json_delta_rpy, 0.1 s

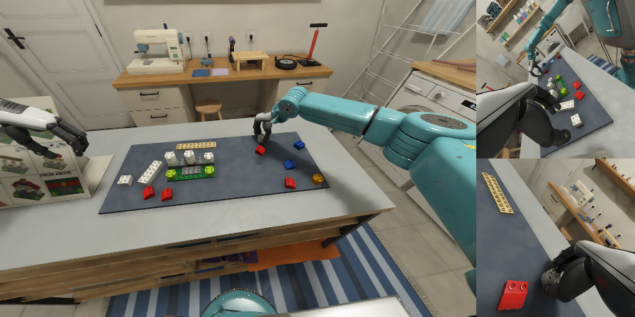R 666 -169 896, 0 0 -100, 93 37 0, 25, tips 15 26 124, 24 66 125, 6 66 125. L 493 381 1041, -1 0 -100, -18 98 0, 42, tips 15 -18 124, 24 -75 125, 7 -76 126. Base. Head -7 47. Camera 165 -10 1316, 68 -8 -73, -12 -99 0

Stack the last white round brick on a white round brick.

{"right": {"position": {"x": -7.1, "y": 13.2, "z": 8.1}, "rotation": {"roll": -0.1, "pitch": 0.0, "yaw": 4.5}, "grip": 0.10}}
